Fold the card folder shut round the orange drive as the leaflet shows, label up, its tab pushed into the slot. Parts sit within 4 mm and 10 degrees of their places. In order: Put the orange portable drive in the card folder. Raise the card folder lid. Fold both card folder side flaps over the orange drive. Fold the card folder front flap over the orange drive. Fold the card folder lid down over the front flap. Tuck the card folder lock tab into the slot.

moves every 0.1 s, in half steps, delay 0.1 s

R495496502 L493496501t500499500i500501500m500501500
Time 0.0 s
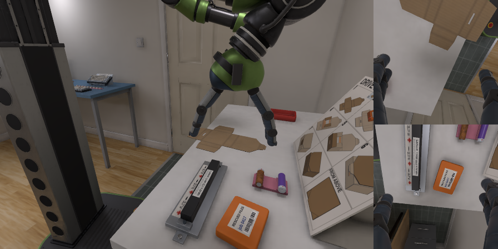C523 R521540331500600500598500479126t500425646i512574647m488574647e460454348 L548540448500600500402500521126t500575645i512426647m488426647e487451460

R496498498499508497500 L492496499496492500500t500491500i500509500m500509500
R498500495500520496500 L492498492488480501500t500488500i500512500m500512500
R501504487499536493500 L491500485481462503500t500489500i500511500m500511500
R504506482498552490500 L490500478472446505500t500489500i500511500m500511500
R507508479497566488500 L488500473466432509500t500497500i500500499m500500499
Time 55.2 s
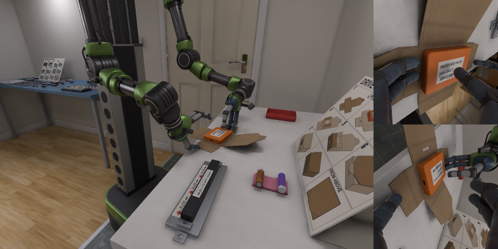C523 R513573404566543562530410530101t500440645i512558647m488558647e420518432 L542581432464580451453439436051t500536645i512468646m488468646e502516512

hold
Rt500502501 Li500489501
R505500509 Li500488501m500489501
R504498511503502497500 Lm500488501
R504494511 Li500487501
R504492511t500503501
R505488509t500504501 Li500487501m500487501
R507486510 Lm500487502
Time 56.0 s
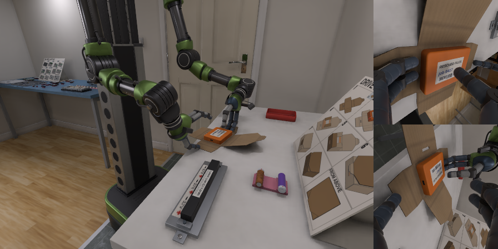C523 R513573404566543562531410529102t500438645i512558647m488558647e419518433 L542581431464579451453439436052t500536645i512467646m488467646e502516512

R507486510t500507502 Li500486501
Lm500487502
Rt500509502
Rt500510502 Li500486501
Rt500511502 Lm500487501
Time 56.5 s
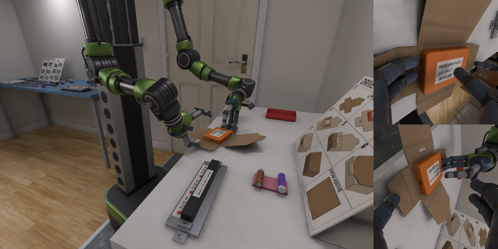C523 R513571405566543562531410529104t500437645i512558647m488558647e419518433 L542581431464580451453439436053t500536645i512466647m488466647e502516512

Rt500511502
Rt500511502 Li500486501
Rt500511501 Li500486501
Rt500511501 Lm500487502
R507494510503502497500
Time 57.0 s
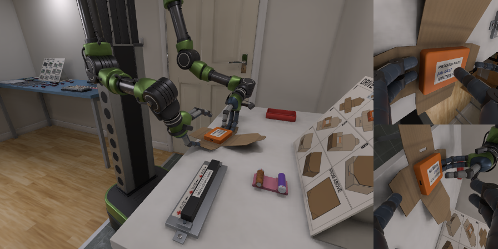C523 R513571405566543562531410530101t500440646i512558647m488558647e419518433 L542581431464580451453439436054t500536645i512465647m488465646e502516512

R506490511503504497500
R509486515
R510486517
R512486518t500506501
R512488518t500502501
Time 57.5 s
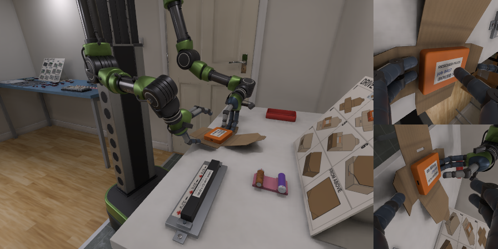C523 R513569406567543561532410529095t500446646i512558647m488558647e418519434 L542581431464580451452440436054t500536645i512465647m488465647e502516512

R511488516503500497500t500499501
R511488514t500497500
R511490514t500496500
R507492510t500495499 L495512502
R494492493t500495499 L497500503497502501500
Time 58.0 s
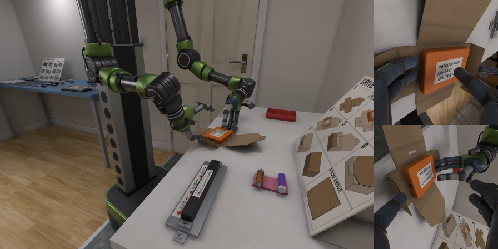C523 R515567408567542561531409528094t500447647i512558647m488558647e418519434 L542581431464579451453439436054t500536645i512465647m488465647e502516512

R480494476t500495499 L498486504497504501500
R472508468 L499470506m500488501
R474524469t500498500 L504458511i500489500
R482538481 L512450523i500495499m500495499
R491540492t500501500 L522452534i500508499m500507499
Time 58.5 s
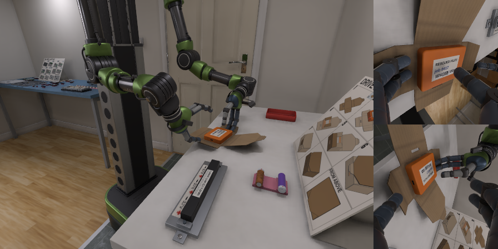C523 R513567405567541562530409527100t500441646i512558647m488558647e418519434 L542578432463579451452439437065t500536645i512454648m488455648e501516513

R496532500t500501500 L535468550i500512499m500510499
L544490559m500510499
L541516555i500506500
L533536545
L518548528
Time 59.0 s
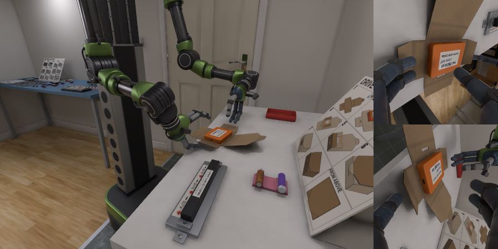C523 R512573404567541562530409527100t500441646i512558647m488558647e418519433 L548573440463579451452438438055t500536645i512464646m488464647e503516515

L507548514
L500534504
hold
L497508501
hold
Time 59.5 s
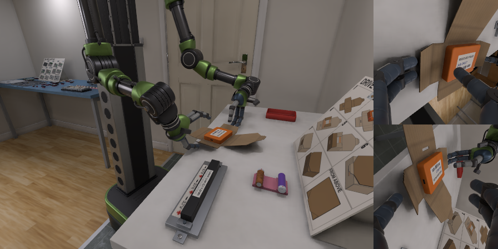C523 R512573404567541561530409527100t500441646i512558647m488558647e418519433 L551580444462579451452438438054t500536645i512465647m488465647e507515514

hold
hold
R506500511504500495500 L490498489
R514498524507502490500 L480496476
R515484531507502484500 L474484469504502495500
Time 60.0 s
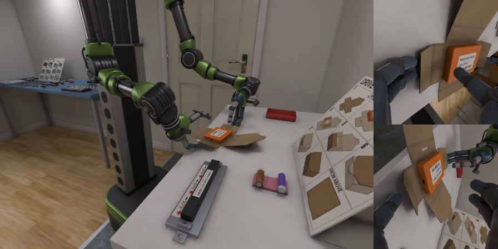C523 R512573404568540562530408527100t500441646i512558647m488558647e418519433 L550581443463579451452438438054t500536645i512465647m488465647e507515514

R510468533505504478500 L473470466508502491500
R507456534503506473500 L470458465513500486500
R505452537500508470500 L467454461514500482500
R509456543497508466500 L462458457515498480500
R511462549493508466500 L462464453513498480500
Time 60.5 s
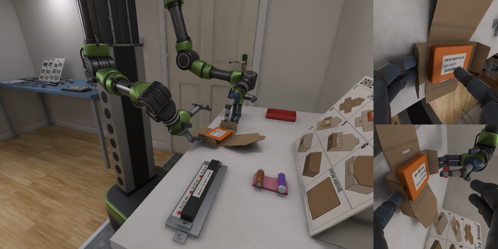C523 R515567411575527560516404524101t500440645i512558647m488558647e414519438 L545575436468585457447447434055t500536645i512464647m488464647e501516514

R512476551488508467500 L462476453514498478500i500501500m500501500
R511486549489510471500 L465486456513500480500
R506494536492508479500 L474494469511500485500m500502500
Rt500501500
R500500509498502495500
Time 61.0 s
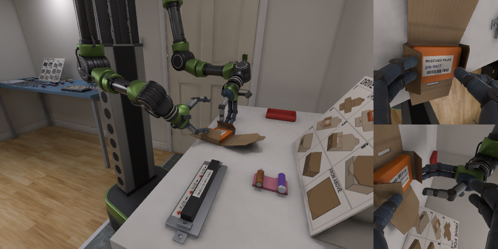C523 R517562419582516555499404529100t500441645i512558647m488558647e405518445 L539571428480592465441460429054t500536645i512465647m488464647e495517514

hold
Lm500502500
Lm500502500
Lm500502500
R500502509497502497500 L493504495502500496500
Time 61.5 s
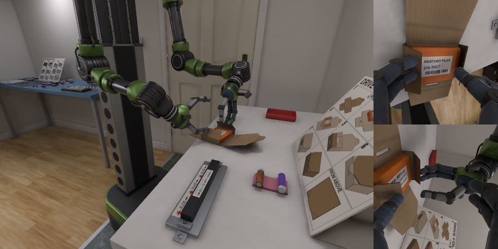C523 R517563419583515554498405530099t500442645i512558647m488558647e404518445 L539571428481592466441461429054t500536645i512465647m488465647e494517514

R506510527489510491500 L485510485505502489500
R508518541480514487500t500499500 L478518475509504484500
R510522546475516487500 L473522471513502480500
R507520538478514490500 L475524472516500479500
R505516524 L481522479520498478500
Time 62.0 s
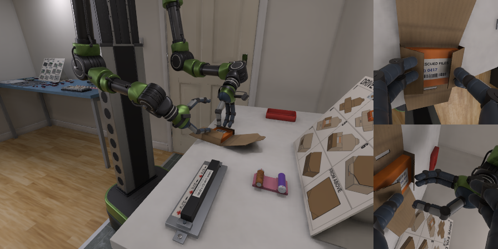C523 R519565425587515547495408539099t500442646i512558647m488558647e399517447 L536574424487595471438470428053t500536645i512465647m488466647e493517514

L487520485523498477500
R502506505t500498500 L491518490528496477500m500499500
L494514493528496475500
R499502502 L496512494526496476500
R497496501 L497506497521496481500
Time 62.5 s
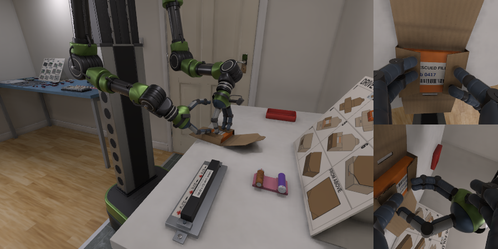C523 R519567427588516544495410543099t500441646i512558647m488558647e396517447 L534578422503599487436492423053t500536645i512465647m488466646e492517511

R495484502 L498504499
R488476508502504501500 Lm500498500
R478474515507516503500
R468480528514530504500t500501500
R461484535519544506500
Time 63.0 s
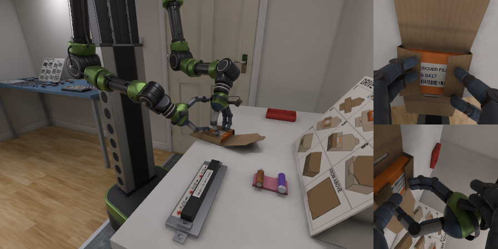C523 R518564428590516541497409542101t500440646i512558647m488558647e393516448 L534579421509599495437502422054t500536645i512465647m488466646e492517509

R456490540525552507500 Lm500498501
R456496540527556508500
R460502537527560508500
R465512535527560508500 Lt500501501m500498500
R468520532527562508500
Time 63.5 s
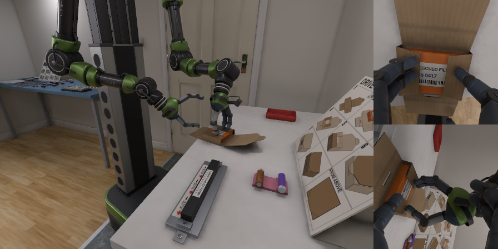C523 R510564434598518511515404525100t500441646i512558647m488558647e378512445 L534579421509599495437502422054t500536645i512465647m488465647e492517509

R474530530528562506500
R479540528528564506500
R485544524526560505500
R489546519524552506500 Lm500499500
R492534514517538505500
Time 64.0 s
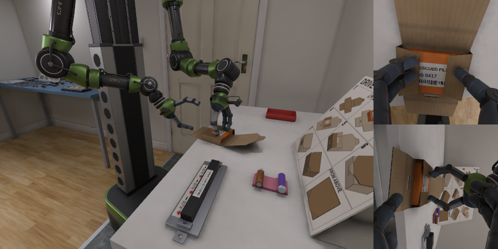C523 R506571439594524475524403499100t500441646i512558647m488558647e379512429 L534579421509599495437502422054t500536646i512465647m488464647e492517509

Lt500501500
hold
R497504501 Lm500500501
hold
hold
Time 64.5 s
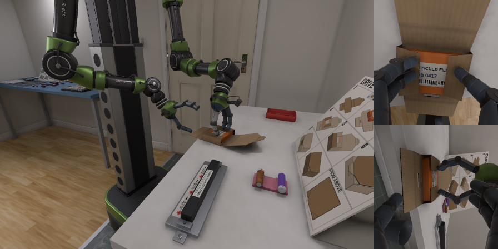C523 R505574440590527465526404490100t500441646i512558647m488558647e384514426 L534579421509599495437502422054t500536646i512465647m488465647e492517509

hold
R503508499 L497502501t500504500i500497500m500496500
R504518495 L496502498t500506500i500496500m500495500
R510522491 L496504498m500494500
R514518489 L498506499t500505500
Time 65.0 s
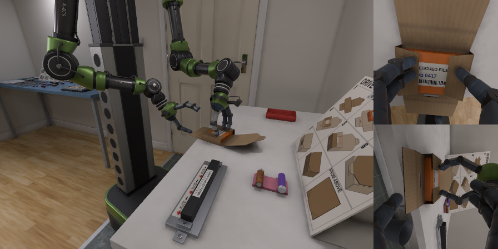C523 R505576439590528465526404490100t500441646i512558647m488558647e385514427 L534579421509599495437502422059t500539646i512463647m488463647e492517509

R518510484 L497512501m500496500
R521500483 L499520502t500503500
R517490486 L498522504
R510482491 L500524504m500499499
R506470496501500498500 L500524504
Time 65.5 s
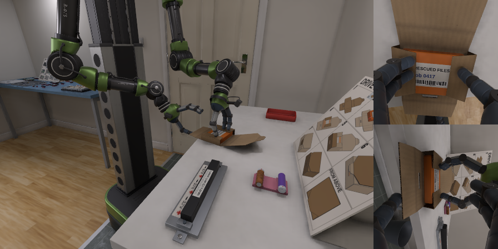C523 R508577436590527465526404490100t500441646i512558647m488558647e386514430 L534579421509599494437501422064t500541645i512461647m488459646e492517509

R503462497500500496500 Lt500501501
R507452490500504491500 Lm500500501
R512444483502508486500 Lt500500501m500501501
R514440473502514475500
R516440463505520465500 Lt500500502m500502502
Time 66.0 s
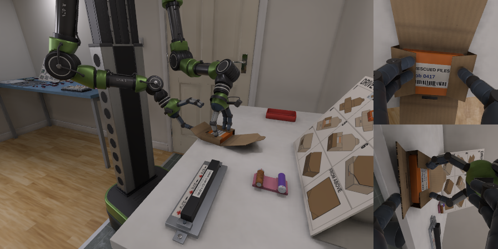C523 R510569435590523463521403489101t500440645i512558647m488558647e384514430 L534579421508599493437500422064t500541645i512461647m488459646e492517509

R517452455505526459500t500502500 Lt500499502
R521464448509530460500
R521482448512530468500t500503500 Lm500503501
R519496447517526477500 Li500501500m500501501
R515508452519522487500 Lt500495500i500503500m500504500
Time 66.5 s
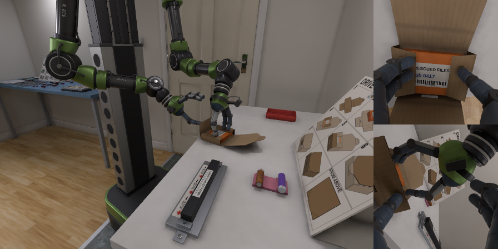C523 R513561426586505449495402483100t500441645i512558647m488558647e385514431 L534579421508599493437500422064t500541646i512461647m488459647e493517509

R508516453520518494500 Li500504500
R503522458520514500500t500501501
R502524461518510504500t500500501 Lt500495500
R503528469515506506500 Lt500496500i500499500
R504528476t500498500 L500520504t500497500
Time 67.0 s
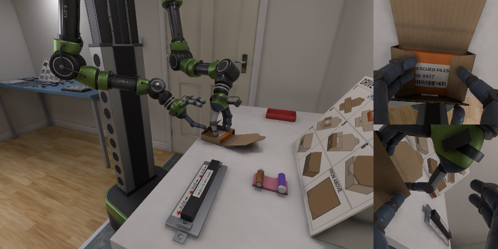C523 R513564418580509441489405470097t500444646i512558647m488558647e386515435 L534579421508599493437500422061t500540645i512465647m488460646e493517509

R503522484t500496500 L500504504506500501500t500498500m500503500
R502516490501500503500t500495499 L499486508509500504500i500498500
Rt500494499 L489482515513500510500t500498501m500502500
L478482521513500515500t500499501
Rt500493499 L476498520513500515500
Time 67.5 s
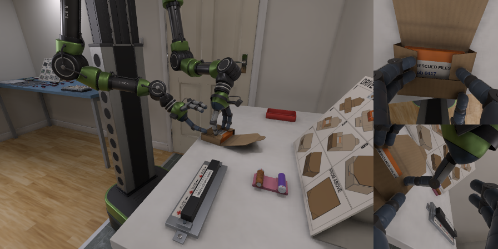C523 R514566415580513441491406467096t500445646i512558647m488558647e387515436 L533578422505600498437502422059t500539645i512463647m488462646e493517508

R497500501t500492498 L482512516510500513500t500501500i500498500m500499500
R497492501t500491498 L490516509508500508500
R497482503 Li500499500
R492480508t500492498 Lt500502500
R488482512t500495499 L496510505
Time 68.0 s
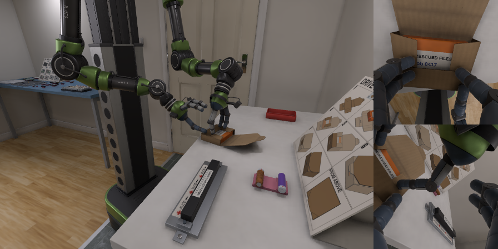C523 R514565415579513441491406467102t500438645i512558647m488558647e387515436 L531578424499600503437501422060t500538645i512461647m488462646e494516507

R488494512t500501500 Lt500503501
R490508509t500504501
R494520504t500505501
R497524503 L496506505t500504501
R499520502 L497494503
